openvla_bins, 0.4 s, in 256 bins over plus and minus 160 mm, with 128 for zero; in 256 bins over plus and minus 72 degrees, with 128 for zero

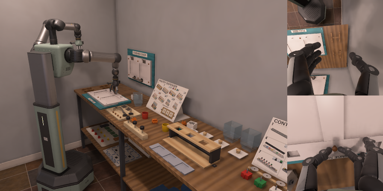R -312 -32 2432, -5 93 37, -55 -34 77, 15, tips 0 -17 144, 23 78 145, 0 15 146, -23 78 145. L -724 -477 2496, 0 95 31, -42 -28 86, 76, tips 0 48 145, 23 -46 147, 0 -46 146, -23 -46 147. Base. Camera 1619, 0 -95 -32

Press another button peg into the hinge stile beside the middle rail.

127 121 125 125 129 125 40 128 127 128 128 128 128 128 128 128 128 128 128 128 128 128 128 128 128 155 128 128 128 128 128 128 128 128 128 128 128 128 128 128 128
